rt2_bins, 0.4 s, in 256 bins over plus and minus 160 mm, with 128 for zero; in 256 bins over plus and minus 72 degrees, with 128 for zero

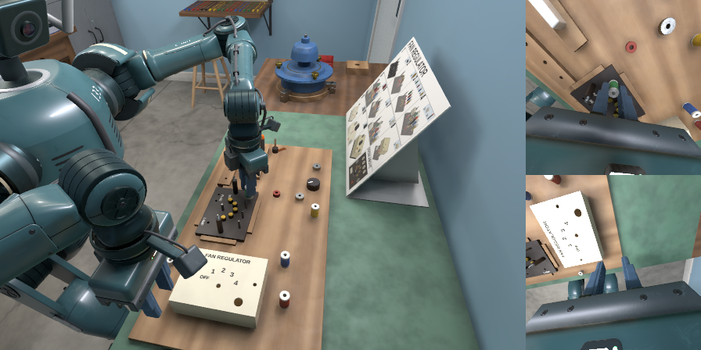R 362 -240 142, 0 0 -100, 0 -100 0, 30. L 409 85 59, 0 -1 -100, 67 -74 1, 17. Base. Camera 560 -424 548, -17 74 -65, 98 20 -3

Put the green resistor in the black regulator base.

0 128 128 128 128 128 128 186 128 128 122 128 128 128 223 128 128 128
